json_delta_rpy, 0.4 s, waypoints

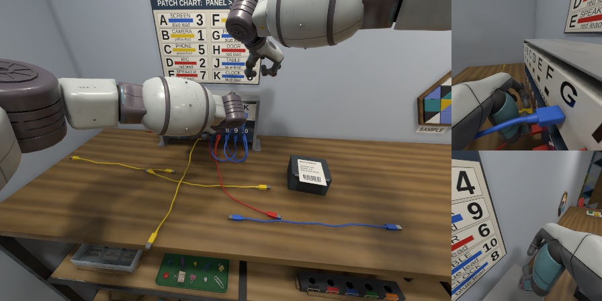R 976 -196 307, 53 9 -84, 17 -98 0, 14, tips 24 34 133, 26 83 135, 9 54 93. L 933 45 78, 53 1 -85, -11 -99 -8, 0, tips 21 -43 134, 33 -69 137, 8 -56 78. Base. Head -5 34. Camera 262 -7 460, 83 -7 -56, -9 -100 0

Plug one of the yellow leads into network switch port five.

{"right": {"position": {"x": 0.9, "y": -0.1, "z": -0.9}, "thumb": {"thumb_x": 0.3, "thumb_y": -0.8, "thumb_z": -0.1}, "index": {"index_x": -0.2, "index_y": 0.5, "index_z": -0.4}, "middle": {"middle_x": 0.0, "middle_y": -0.3, "middle_z": -0.4}}, "left": {"position": {"x": 2.5, "y": 0.5, "z": -1.4}, "rotation": {"roll": 0.0, "pitch": 0.0, "yaw": 0.3}, "thumb": {"thumb_x": 6.3, "thumb_y": -24.1, "thumb_z": -13.1}, "index": {"index_x": 0.0, "index_y": 23.0, "index_z": -16.4}, "middle": {"middle_x": 0.0, "middle_y": -0.2, "middle_z": -0.4}}, "base": {"forward": 0.2, "left": 0.0, "turn_left": 0.0}, "head": {"pan": 0.1, "tilt": 0.0}}
